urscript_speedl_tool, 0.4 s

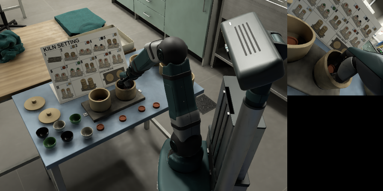R -93 949 1121, 0 100 0, -46 0 89, 19, tips 14 23 124, 15 70 125, 7 45 64. Base. Camera 1006, 0 66 75, 100 0 0

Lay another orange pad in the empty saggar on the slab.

speedl(in_tool([0.000, 0.000, -0.067, 0.00, 0.00, 0.00]), a=5)
rq_move(188)
set_thumb([0.000, -0.003, 0.000])
set_index([0.000, 0.000, 0.000])
set_middle([0.000, 0.000, 0.000])
set_base([0.000, 0.000, 0.000])
